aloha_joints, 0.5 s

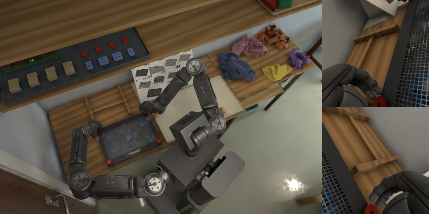R joints 116 30 -131 128 49 -60 110, 456 -86 58, -2 0 -100, 100 6 -2, 34, tips 12 16 105, 20 63 105, 5 63 105, -8 34 52, -18 33 47. L joints 97 51 -113 89 116 -42 -37, 562 204 55, -1 2 -100, -48 88 2, 34, tips 13 -15 105, 20 -62 105, 5 -63 105, -9 -35 53, -18 -33 48. Torso joints 602. Base. Camera -42 341 1362, 31 -36 -88, -70 -71 4
[1.696, 0.896, -1.966, 1.557, 2.033, -0.726, -0.648, 0.43, 0.013, -0.015, 0.105, 0.020, -0.062, 0.105, 0.005, -0.063, 0.105, -0.009, -0.035, 0.053, -0.018, -0.033, 0.048, 2.016, 0.520, -2.295, 2.231, 0.860, -1.046, 1.911, 0.43, 0.012, 0.016, 0.105, 0.020, 0.063, 0.105, 0.005, 0.063, 0.105, -0.008, 0.034, 0.052, -0.018, 0.033, 0.047, 0.602, 0.000, 0.000, 0.000]

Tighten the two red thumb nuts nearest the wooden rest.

[1.808, 0.900, -2.095, 1.864, 1.037, -0.768, 1.021, 0.44, 0.013, -0.015, 0.105, 0.020, -0.063, 0.106, 0.005, -0.063, 0.105, -0.009, -0.035, 0.054, -0.018, -0.033, 0.050, 1.965, 0.763, -2.281, 2.081, 1.379, -0.443, 0.375, 0.43, 0.013, 0.016, 0.105, 0.020, 0.063, 0.105, 0.005, 0.063, 0.105, -0.008, 0.034, 0.055, -0.018, 0.032, 0.050, 0.602, 0.000, 0.000, 0.000]
